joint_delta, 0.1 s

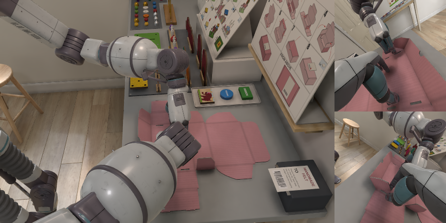R joints 67 47 -83 98 94 -49 -52, 576 -103 35, 1 0 -100, -1 100 0, 2, tips 22 42 153, 24 74 155, 9 56 85. L joints 38 24 -36 93 61 -75 -46, 619 30 22, 1 0 -100, -18 98 -1, 55, tips 22 -5 153, 21 -107 154, 9 -54 91. Torso joints 553. Base. Camera 554 -675 775, 3 74 -67, 100 -7 -2

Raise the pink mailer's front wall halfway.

R504498503496501497501502t500499500i500502500m500500503 L497498497488497507491497t500497500i501500501m500500500 T498 B500500500
